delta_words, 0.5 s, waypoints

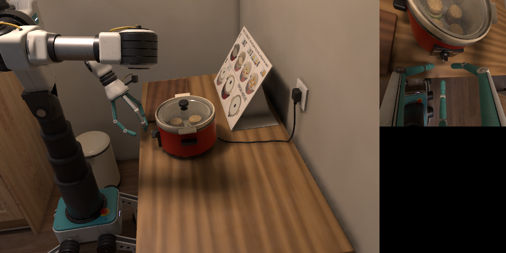R -244 726 1014, 43 86 -27, -37 -10 -92, 52, tips 0 -32 200, 28 16 199, -28 17 200. Camera 807, -5 58 81, 100 9 0

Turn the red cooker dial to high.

R right 25 down 14 near 24 tipaway 0 open 1t500500500i500500500m500500500
